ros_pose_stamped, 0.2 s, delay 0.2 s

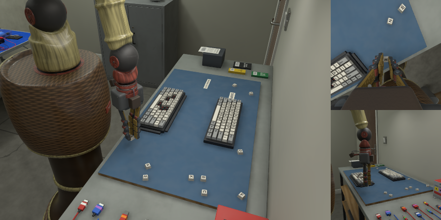R 339 -194 75, 0 -1 -100, -67 -74 1, 14. Base. Camera 531 -876 657, -9 82 -57, 99 11 0
pose: {position: {x: 0.3395, y: -0.1937, z: 0.0753}, orientation: {x: 0.933, y: -0.360, z: 0.002, w: 0.004}}
gripper: {position: 0.0139}
base: {forward: 0.0000, left: 0.0000, turn_left: 0.000}

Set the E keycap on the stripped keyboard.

pose: {position: {x: 0.3791, y: -0.0934, z: 0.0823}, orientation: {x: 1.000, y: -0.027, z: -0.002, w: -0.001}}
gripper: {position: 0.0093}
